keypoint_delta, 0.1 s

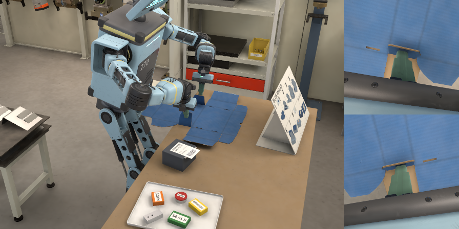R 78 1079 1798, 12 94 31, 93 0 -37, 0. L 165 1079 2024, -11 94 -32, -94 1 35, 0. Base. Camera 1148, 0 51 86, 100 0 0

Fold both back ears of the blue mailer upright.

R510514529494502494502502491 L489514471504502507504502507 B500500500
